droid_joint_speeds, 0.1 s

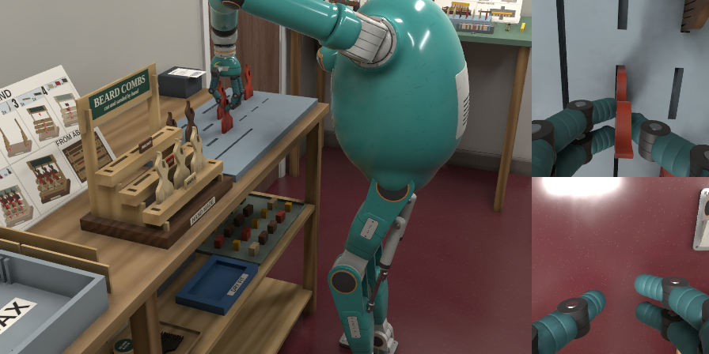R joints -3 60 -73 91 6 -31 -15, 18 -390 492, 2 -2 -100, 0 100 -2, 21, tips 0 -20 146, 12 18 146, -12 18 146. L joints 116 59 -113 110 -72 60 63, 424 165 961, 0 0 -100, 100 -1 1, 2, tips 0 10 145, 12 -9 146, -12 -9 146. Torso joints 487. Base. Camera -377 1788 1586, 35 -83 -43, -92 -38 -1

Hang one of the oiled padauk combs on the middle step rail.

[0.00, 0.00, 0.00, 0.00, 0.00, -0.01, 0.00, 0.83, 0.000, 0.000, 0.000, 0.000, 0.000, 0.000, 0.000, 0.000, 0.000, 0.11, 0.21, 0.06, 0.05, 0.11, 0.18, -0.14, 1.00, 0.000, 0.000, 0.000, 0.000, 0.000, 0.000, 0.000, 0.000, 0.000, 0.000, 0.000, 0.000, 0.00]
